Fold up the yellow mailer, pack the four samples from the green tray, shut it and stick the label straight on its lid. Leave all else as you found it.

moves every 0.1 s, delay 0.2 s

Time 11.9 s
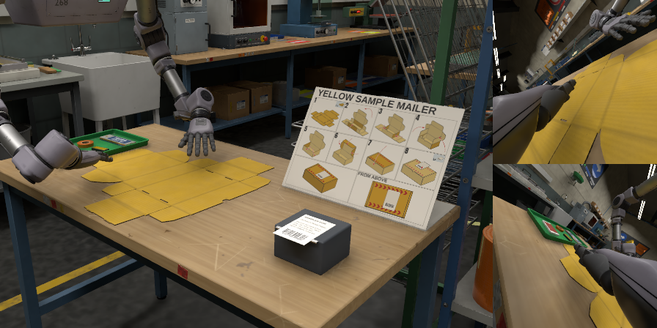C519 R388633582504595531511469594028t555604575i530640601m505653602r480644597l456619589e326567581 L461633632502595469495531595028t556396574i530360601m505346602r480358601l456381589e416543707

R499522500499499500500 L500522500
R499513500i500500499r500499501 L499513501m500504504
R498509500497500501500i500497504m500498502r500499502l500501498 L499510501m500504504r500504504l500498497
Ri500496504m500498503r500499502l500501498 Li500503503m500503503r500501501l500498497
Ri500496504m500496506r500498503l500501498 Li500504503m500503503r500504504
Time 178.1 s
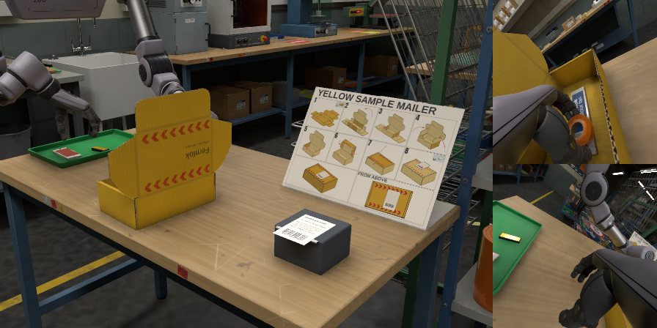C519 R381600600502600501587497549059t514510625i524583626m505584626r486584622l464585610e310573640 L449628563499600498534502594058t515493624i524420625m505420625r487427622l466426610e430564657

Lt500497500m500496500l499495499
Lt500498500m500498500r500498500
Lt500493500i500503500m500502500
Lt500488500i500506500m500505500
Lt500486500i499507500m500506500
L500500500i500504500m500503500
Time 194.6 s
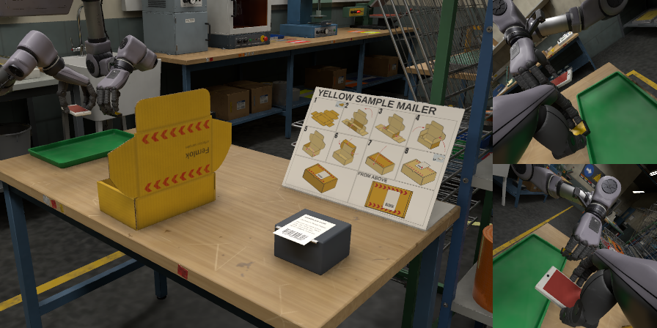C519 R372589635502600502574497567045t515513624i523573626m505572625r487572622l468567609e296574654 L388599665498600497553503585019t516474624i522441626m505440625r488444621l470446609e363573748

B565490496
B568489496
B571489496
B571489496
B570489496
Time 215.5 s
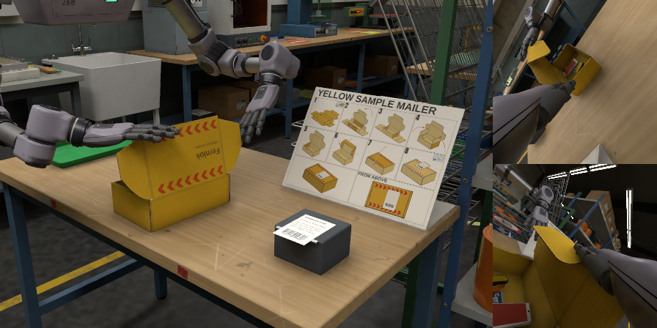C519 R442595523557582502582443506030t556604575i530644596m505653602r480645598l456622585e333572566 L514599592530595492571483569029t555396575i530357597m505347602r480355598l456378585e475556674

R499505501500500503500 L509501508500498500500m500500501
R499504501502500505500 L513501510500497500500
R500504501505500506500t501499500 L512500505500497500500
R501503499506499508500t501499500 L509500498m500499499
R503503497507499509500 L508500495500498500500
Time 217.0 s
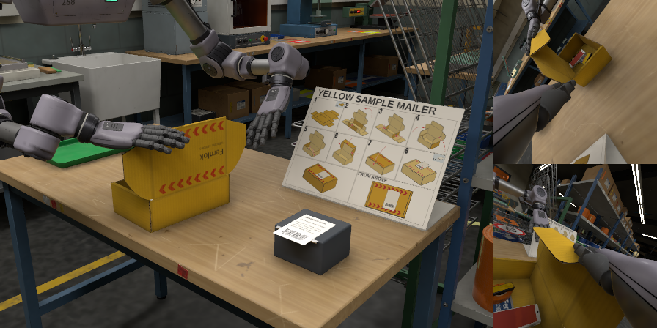C519 R445594521542588521590457498030t557603574i530643597m505653602r480645598l456622585e339572555 L522599587530595495565484574028t555396575i530357597m505349605r480355598l456378585e478557667

hold
Rt495502501
hold
Rt497501501
Ri500499502
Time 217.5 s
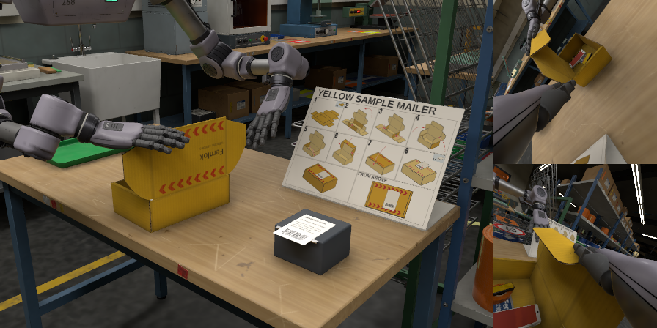C519 R445594521542588521590457498030t557603574i530643597m505653602r480645598l456622585e339572555 L522599587530595495565484574028t555396575i530357597m505349605r480355598l456378585e478557667

Rt499500501
hold
Ri500499501
R499508501499500502500t498501500i500498502 L499500501
R499509502501500502500 L491500498
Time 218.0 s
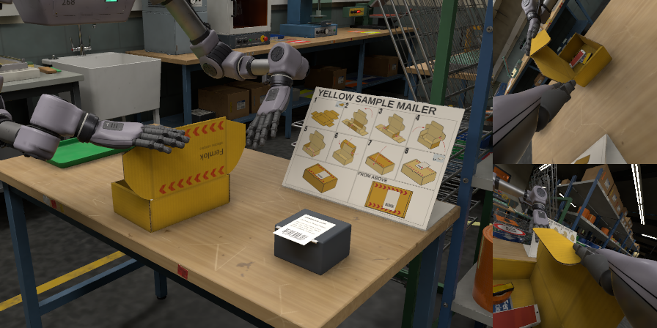C519 R445594521542588521590457498031t557603575i531645595m505653602r480645598l456622585e339572554 L522599587530595495565484574028t555396575i530357597m505349605r480355598l456378585e478557667

R499510503503500502500i500498502 L480500495500500499500
R499512503504500502500i500497503 L470501505494500493500
R499513504503500503500i499497504 L465502519486500485500
R498513505502500503500 L461503521483503484500m500497497
Rt497501500 L460503510483506487500m500497496
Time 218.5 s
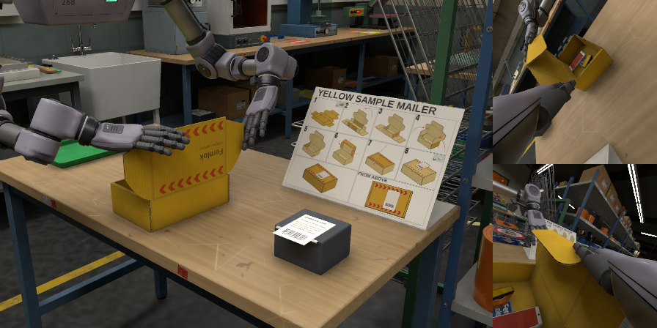C519 R445594521543586525590456496030t557603574i530644595m505653602r480645598l456622585e340572555 L513599588537592489563483576028t555396575i530357597m505350606r480355598l456378585e473559672

Ri499495506 L467505494480509491500
Rt496501500i499494507 L472509483477511493500
Rt496501500i499493508 L478511477478508494500m500496495
L483511473480505494500m500495493
R498512502t495501500 L487511472480501492500m500494492
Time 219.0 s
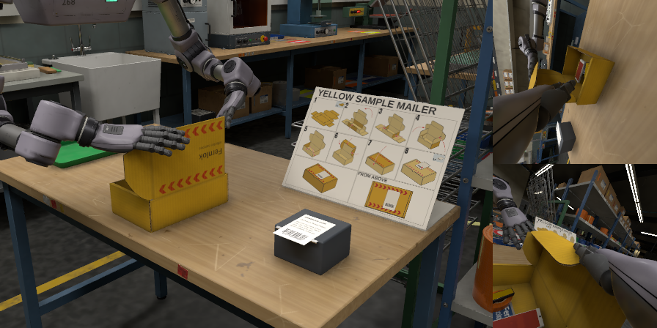C519 R445595522544586527590456495030t557604574i530644595m505653602r480645598l456622585e340572555 L495602584550571450571500571028t555396575i530357597m505351606r480355598l456378585e449559690

Ri499494507 L490511471478496489500m500493491
Rt498501501i499494507 L493509475481492488500m500494493
Rt499500501 L497507480486489489500m500501502
Rt498501501i499494508 L500504486490488489500r500499499
Rt494502501 L500502492494488489500m500504505
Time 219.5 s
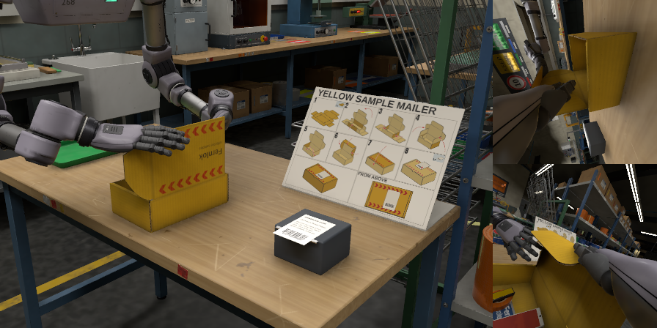C519 R445594522544586526590456495030t557603574i530643596m505653602r480645598l456622585e340572555 L492605570565540435566513574031t555396575i530357597m505343597r480356598l456378585e424569673

L500501496498491492500
Rt494502500i499494507
Rt495502500i499493508 Lm500501502
Ri499492509
Rt494502500 Lr500501501
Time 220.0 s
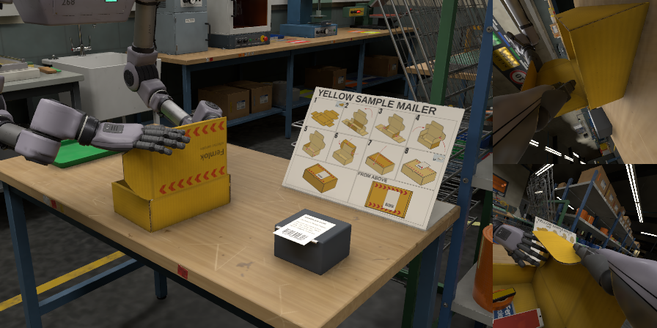C519 R445594522544586526590456495031t557603575i531645595m505653602r480645598l456622585e340572555 L492605567575529441559511580030t555396575i530357597m505346601r480355597l456378585e415570666

Rt493502500 L500500501500499500500
Ri499492508
Ri499494506
Ri499493507
Rt494502500i499494505
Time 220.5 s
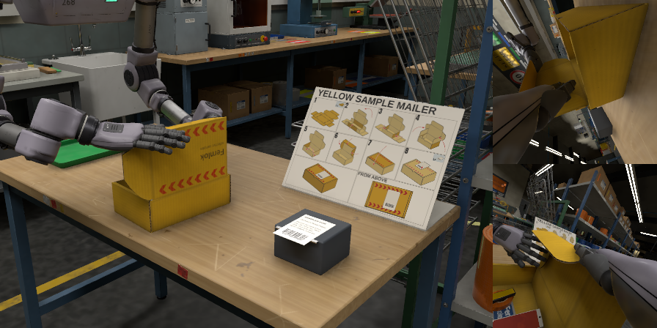C519 R445594522544586526589456495029t555604574i530642598m505653602r480645598l456622585e340572555 L492605567575529441559511580030t555396575i530357597m505346601r480355597l456378585e415570666

Ri499494505
Ri499495504 L500501499m500502502r500501501
Ri499495504 L502501498
Ri499496503 L502501498
Ri499497502
Ri500498500
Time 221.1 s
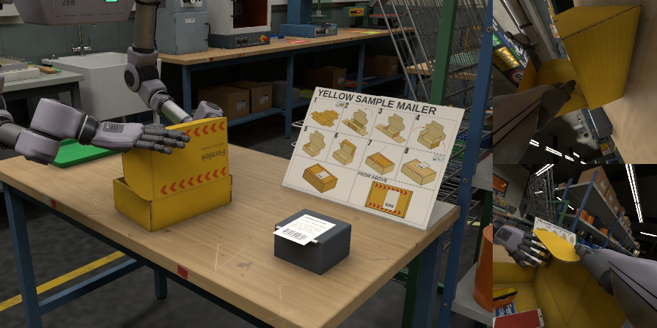C519 R445594522544586526590456495028t554604574i530642598m505653602r480645598l456622585e340572555 L493605567575529441559511580030t555396575i530357597m505347602r480355597l456378585e416570666

Ri500499500
Ri500499499 L492500507501500503500
Ri500498500 L484500514502501507500
Rt497501501 L478501519503501509500
Ri500498501 L477502519503501509500m500499499r500499500
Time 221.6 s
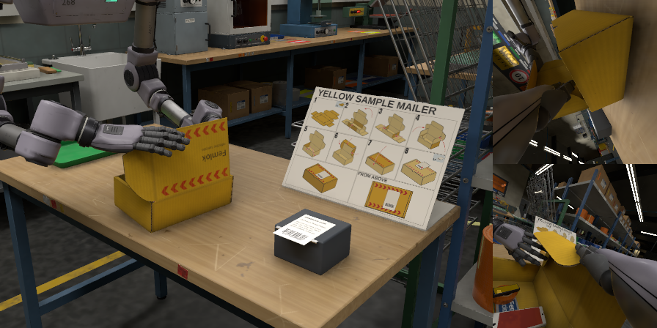C519 R445595522544586526590456495028t553605574i530643596m505653602r480645598l456622585e340572555 L491605568574532441559511580029t555396575i530357597m505348603r480356598l456378585e415570667

Rt498500501i499500500 L479501518503501511500
L482500519504500512500
Ri500499502 L484499519504500513500m500499499r500500499
Rt498500500 L483499519504500514500r500499498
Ri500498503 L485495522503501517500r500500499
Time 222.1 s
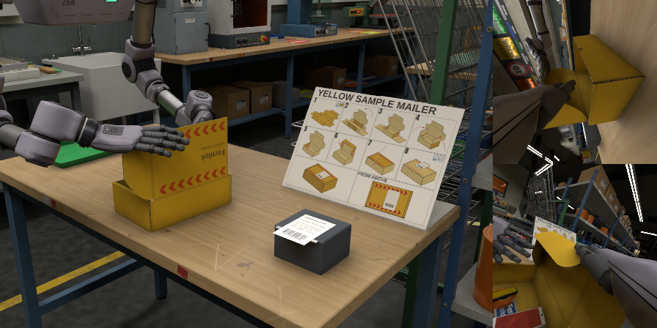C519 R445595522544586527590456495029t554604574i530643595m505653602r480645598l456622585e340572555 L480606578566549443556517581029t555396575i530357597m505347603r480355598l456378586e411565678

Rt498501500i499498504 L489491526502501520500
Rt496501500 L493485525501501522500r500501501
L494480519501501523500
Rt497501501i499497504 L496476510501501523500
Rt498501501i499497505 L498474501501501523500
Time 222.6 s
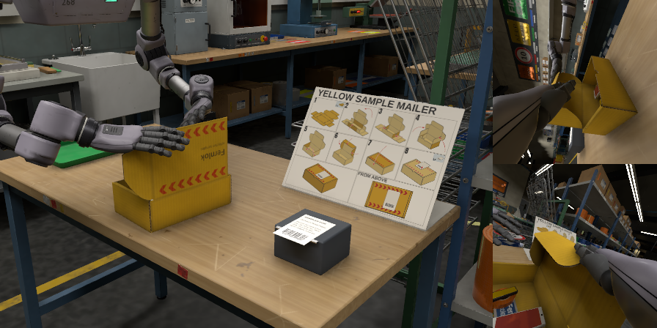C519 R445595522544586527590456495030t555604574i531645594m505653602r480645598l456622585e340572555 L473602590544571445549532581030t555396575i530357597m505346602r480355597l456378586e420556696

L498472495501501523500
L498470492501501523500
Ri499495507 L503476484499497518500
Rt498500500i499494508 L510483473498493512500
Ri499493509 L513487466498491509500
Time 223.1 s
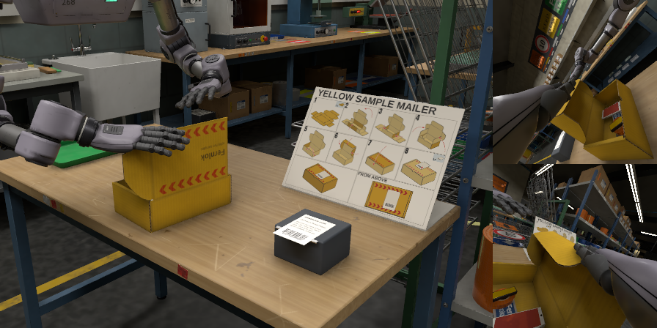C519 R445595522544586526590456495031t555604575i531647593m505653602r480645598l456622585e340572555 L471587589510584447533548581030t555396575i530357597m505346602r480356597l456378586e440550704

Rt497501500i499491511 L515488464498490508500
Rt496501500i499491511 L513497463498489508500
Ri499491510 L510507462498490508500
L506512467498492507500
Ri499492509 L504511475499493505500
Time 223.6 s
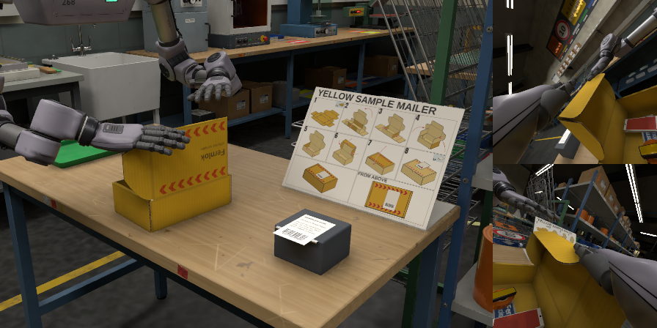C519 R445594522544586526589456495031t556604574i531645595m505653602r480645598l456622585e340572555 L478583569506583445509554583030t555396575i530357597m505346602r480356597l456378586e441563686

L501507488
Rt494502500i499494506 L500503497500499501500
Ri499495506
Ri499494506 L499501502
Rt496502501
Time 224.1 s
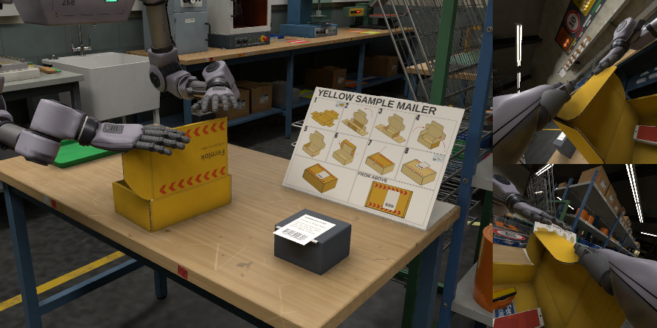C519 R445594522544586526590456496029t556604574i530642598m505653602r480645598l456622585e340572555 L479587560505583445499555583030t555396575i530357597m505346602r480356597l456378586e435570671

Ri499494506 L500505501
Rt495502501i499495505 L501511500
Ri499495506 L501514500
Rt496501500i499494506 L501514500
Rt493502500i499494506 L500513500
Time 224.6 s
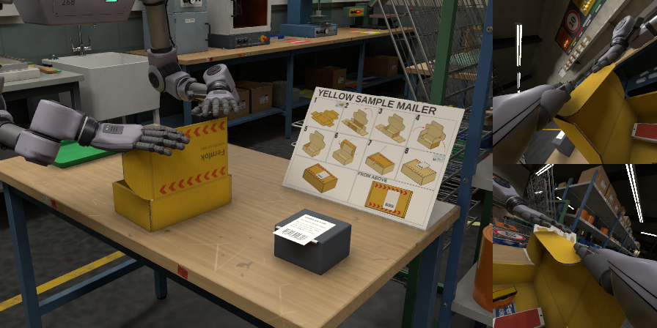C519 R445594522544586526590456495029t556604574i530642598m505653602r480645598l456622585e340572555 L480590559504583444499556583030t555396575i530357597m505346602r480356597l456378586e434570671

Rt496501500i499495506 L500511500
Rt496501500i499495506 L500510501
L500510501i500501502
R498507503t495502500i499495506 L499508501t499499500i500502503
R497499503t494502500 Li499505507m500501501r500500501
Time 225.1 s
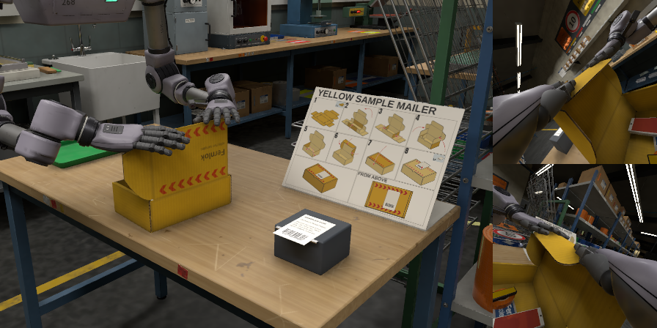C519 R445594522544586526590456495029t555604574i530643597m505653602r480645598l456622585e340572555 L480595559504582444499556583032t555396575i531354592m505346601r480356597l456378586e432571668

R498488503 L499506502502500500500t500499499i499504506m500502502
R498478501t498500500 Li499505506
R490475486496497503500t504499500i500502498 Lt501500500i499506507
R477480470491492505500t505498500i500504495 Lt502501500i499506508m500501501
R470484460487489507500t504499500i501505495 Li499507509
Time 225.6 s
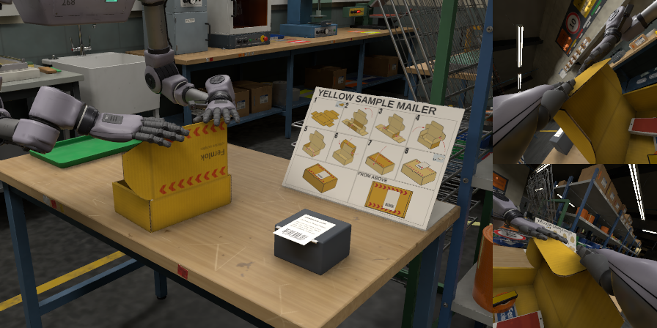C519 R443587520540588525591460498025t551605574i530638603m505653602r480645598l456622585e338571549 L480595559504582443500557582031t556396574i531353592m505347602r480353596l456378586e432571668

R471486459485487508500t502499500 Lt500500501i499508509r500503502
R473490460484486508500 Lt499500501i499508509m500499500r500503502
R473496461484486509500i500501499 Li499508509m500499499
R474503464484486509500i500501498 L499507501t501501500i499509510r500499500
R477508468484487509500 Li499509510m500503503
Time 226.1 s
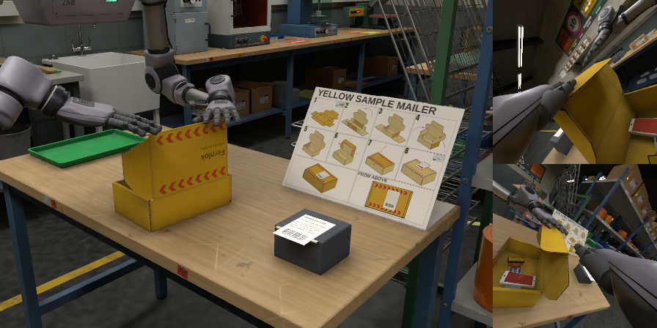C519 R428581500524597509593474526029t555604574i530643597m505653602r480645598l456622585e331562528 L480595559504582443500558582032t557396574i531354593m505345601r480357598l456378586e432571668

R479511471484487509500 Lt499500500i499509510m500505505r500499500
R481513473484486509500i500501498 Li499509510m500505505
R486516480484486509500 Lt501500500m500502502r500502502
R492519488484487509500 Lt501500500i499509509m500505505r500503503
R497527501487490507500i500502497 Lt498499500m500501500r500500499
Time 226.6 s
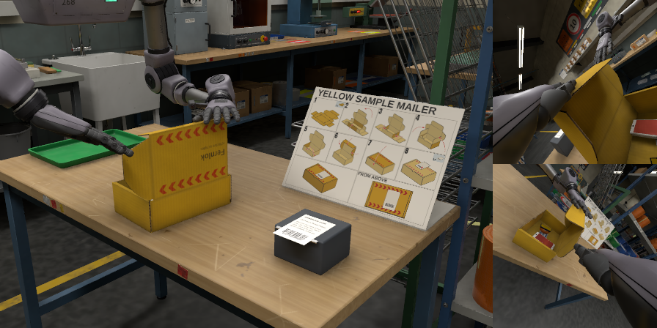C519 R416586483509598484585501553029t555604574i530642599m505653602r480645598l456622585e329555518 L480594558504581442500558581030t557397574i530357597m505346602r480355598l456378586e432571668

R501534512493494504500 Lm500505504
R501527514497497502500 Lt496499500m500505503
R500511507 Lt497499500i499508508m500501498
Li499508508m500500497
Lt497499500
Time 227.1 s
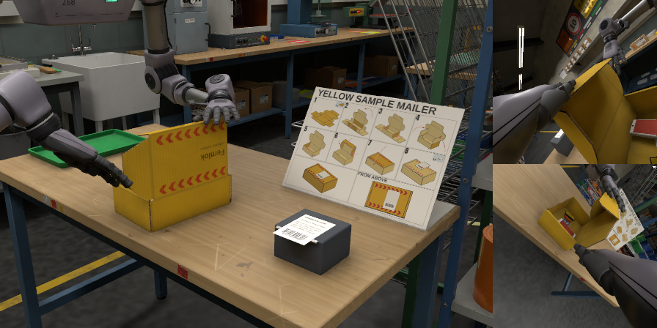C519 R416599484504595469576517562028t555604574i530641600m505653602r480645598l456622585e333560524 L480594559504581442500558582028t555396574i530356595m505350605r480356597l456378586e432571668

Lt498499500m500500501
Li499510511
Lm500501503
R499501501 Lt499500500m500500501
Li498512513m500499499
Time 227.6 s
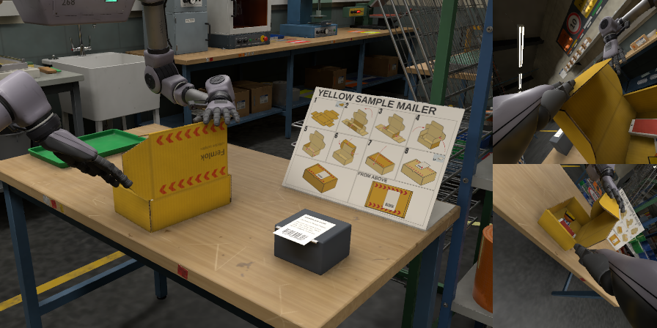C519 R415599484504595469577517562028t555604574i530641600m505653602r480645598l456622585e333560523 L480595559504582442499558582029t555396574i531355594m505348603r480356597l456378586e432571668

Li498513513m500499499
Li498513514
Lt498500501m500499499
Li498513514
R501500505 L499509502503500500500
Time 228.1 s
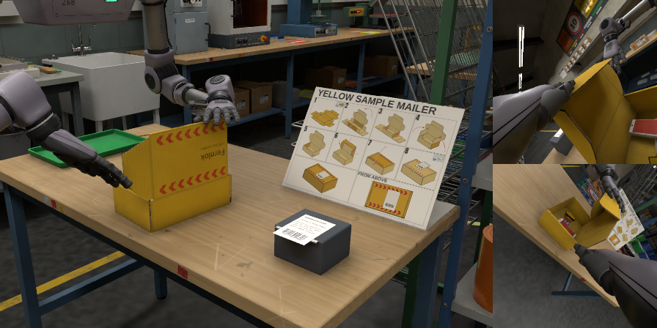C519 R415599484504595469577517562028t555604574i530641600m505653602r480645598l456622585e333560524 L480595559504581442499558581030t554396574i531355595m505347602r480356597l456378586e432571668

R504500515 L498511502503500503500t498499500i498514514
R501501525497500497500 L496513502503500505500i498515514
R488502534489500490500 L496514502504500505500t499499500
R479503538484499484500 L496514502504500505500t501500500m500500501r500501501
R485503541485496482500m500501499 L496514503i498515515m500501501r500501502
R499504537489492482500 Li498515515m500501502r500501502
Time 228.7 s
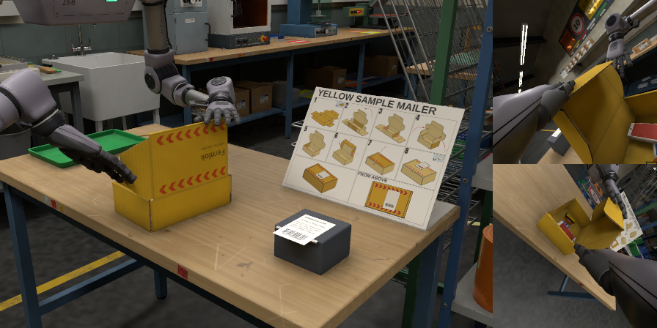C519 R414599495512591459578517560028t555604574i530641600m505653603r480645598l456622585e318560534 L479595558499581441496559581029t554395575i530356595m505346601r480354596l456378586e432571667

R512507532491490479500 Li498515515
R521510525493490477500m500504496 Lm500502502r500504505
R525511519494493479500 Lt502501500m500501502
R528511515493497480500m500504495 Li498516515r501504505
R530511512490501479500m500504495 Li498516515m500502503r501505506
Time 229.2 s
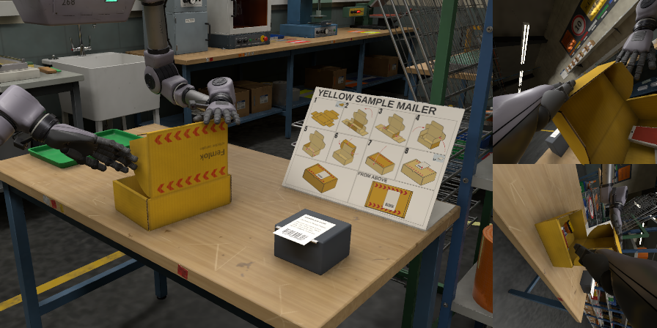C519 R418601509544573448574502567027t556604574i530641600m505650606r480645598l456622585e310561552 L479595558497580440496559580030t555396575i530356596m505344600r480353594l456378586e432571667

R528511509488506480500m500501498 Lm500502503
R521509504489509484500r500501499
R515506501490509489500r500501498
R511503500490510492500r500501498 Lt500499500m500504504
R507501500491509496500r500500499
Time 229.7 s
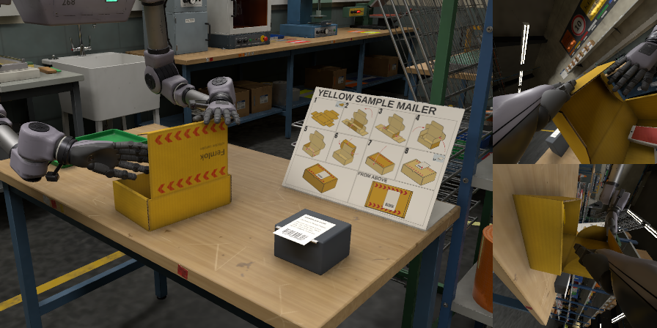C519 R433605513563544436575488565029t556604574i530641600m505654601r480645598l456622585e328569579 L479595558498580441496559580031t557397574i530357597m505343598r480355597l456378586e432571667

Lt499499500
R500501500498502500500m500499501r500499501 Lt500500499m500504503
Lt499500500
R495501508503501501500 Lt499500500m500499500
R483501524509502503500m500499502 Lm500497498r501504505
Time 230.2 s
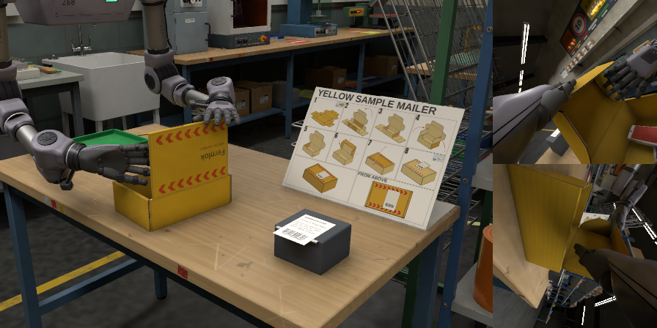C519 R436605513559530425581489558029t556604574i530641600m505654601r480646596l456622585e336569589 L479595558498580441495559580028t556396574i530357596m505349604r480355597l456378586e432571667

R475501534513502504500m500499502r500500501 Lm500500501
R475501530514502505500r500500501 Lt498499500m500500499
R480500521514501504500m500499500r500499501 Lm500500499
R482499517514500504500m500501499r500499501 Li498516515m500499499r501504505
R483493517513499504500 Lt499500501
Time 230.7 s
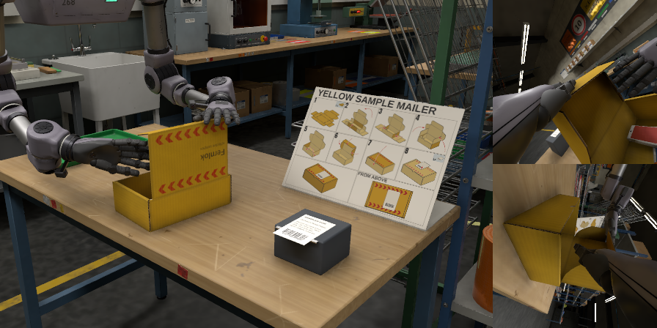C519 R428606524555545429583484554028t556604574i530641600m505653603r480645597l456622585e328564597 L479595558498580441495559580029t556396574i530357597m505347603r480354597l456378586e432571667

R486477516509497503500m500501499 Lr501504505
R493464513507496502500 Lr501506506
R504458506507495502500
R515457500507495502500
R523462494507495502500 Lm500501501
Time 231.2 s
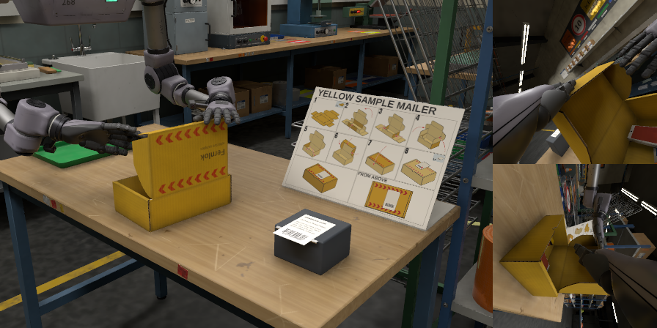C519 R421598533553561441583479552029t556604574i530641600m505653602r480644598l456622585e315559594 L479595558498580441495559580030t556396575i530357597m505346601r480354597l456378586e432571667

R530471491507495502500
R537486488507496502500
R537497488506496501500
R527502491504497501500 Lr500502502
R515502495503498501500
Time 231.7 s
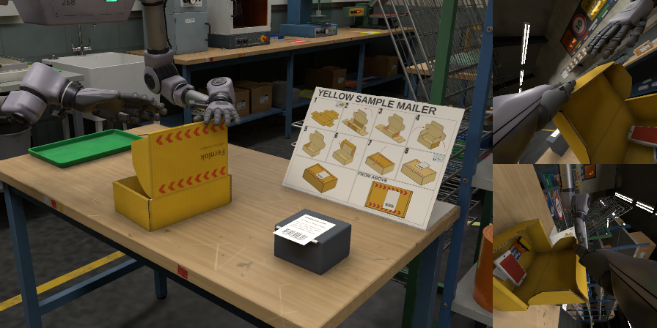C519 R434581529555570453579476556029t556604574i530641600m505654602r480644598l456622585e323568575 L479595558498580440495559580030t556396575i530356596m505347602r480357599l456378586e431571667

Lr500501502
Li498517516
R499501501 Lt499499499
R499501501
R499503501
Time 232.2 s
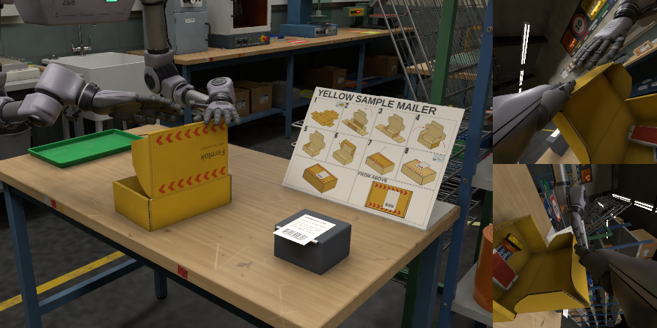C519 R443582527555572458577474558029t556604574i530641600m505654602r480644598l456622585e334572572 L479595558498580440495559580030t556396575i530356596m505347602r480355597l456378586e432571667

R500508501500501500500
R501511501500502500500 Li498518516
R501510501 Lt499500501
R501507500 L498513503r501504505
R500505500 L498507503
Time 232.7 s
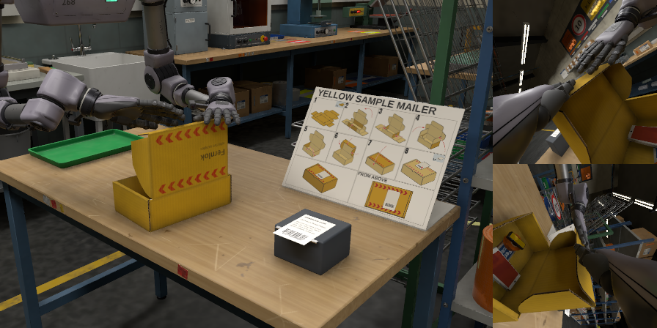C519 R443585526555572457578474556029t556604574i530641600m505654602r480644598l456622585e335572573 L479595558498580441495559580029t555396574i530357597m505347602r480355597l456378586e432571667

L498498502t501500500
R499502501i500502498 L501489500
Ri500502497 L508483495505504499500t499500500r500501500
L520483490507514495500t497499500r500498497
Ri500501498 L530485485509523492500i500497498r500497496
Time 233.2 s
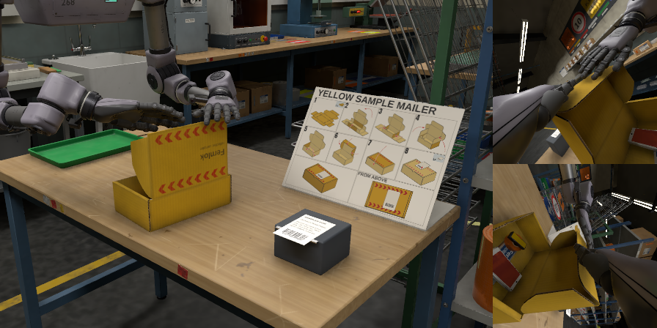C519 R443586527555572458578473556030t556604574i530643597m505654602r480644598l456622585e335572574 L479591558497582443495557582024t556396574i529368608m505347602r480359602l456378586e434571668

Ri500500498 L534488482510526491500t496499500i501487489
Ri500501497 L530492481510526491500t501501500i502486487
Ri500501497 L525499482509527491500t503501500i501489489
Ri500502496 L519506484509526491500i501494494
Ri500502495 L514508484509526491500
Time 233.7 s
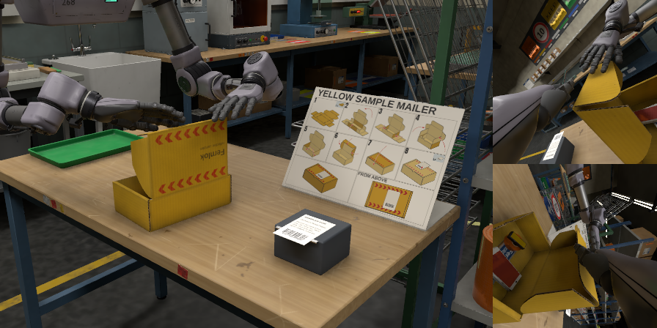C519 R444586526555572458578473556030t556604574i530643597m505654602r480644598l456622585e335572574 L494585550490591460539541583026t553396574i530361601m505347602r480356598l456378586e461569650

Ri500503494 L511508484509526492500
Ri500503494 L509509483510526491500
R500501501498500500500i500501496 L507509483510525491500
R497502502496499499500 L504509482509526491500
R496502504495498498500i500497502 L502510483509525491500
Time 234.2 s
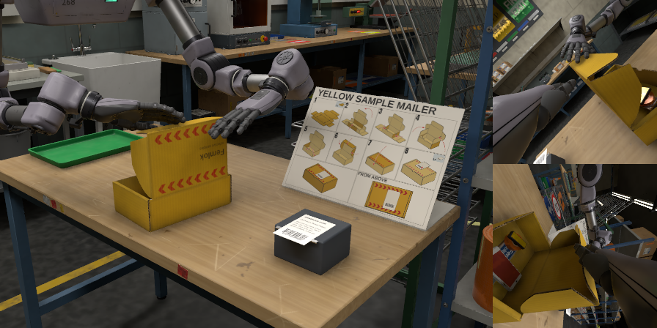C519 R443586527555572457578474556032t556604574i531648589m505654602r480644598l456622585e335572575 L501591541492598483583516554029t556396574i530357597m505347602r480356598l456378586e477556618

R494503506493497497500 L498513483508523491500
R494504507491496496500i500497505 L491518490506518493500
R493506507490496495500i499497505 L482529503504510497500
R493506507490496495500i499497506 L477534513
R494506507491496496500i499496506 L480528514
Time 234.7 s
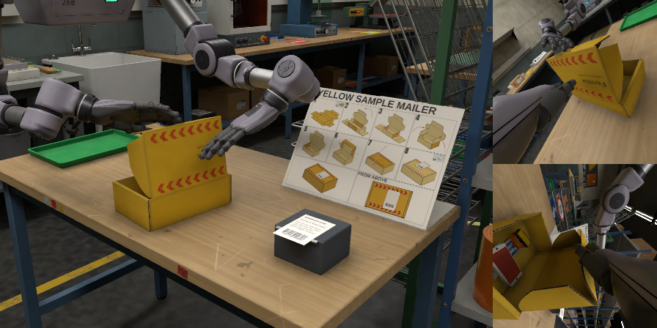C519 R441587529561563452574476563032t556604574i531647589m505654602r480644598l456622585e332570580 L499598535501600496598500522029t556396574i530357597m505347602r480356598l456378586e479547602

R495506506491496496500i499496506 L487517510499499499500
R496506505491497495500i499496506 L492508509499498499500
R495507506490496495500 L492505510499497500500
R493510508488495494500i499497505 L493505511499496500500
R493511508487495492500i499497505 L494505510499495500500
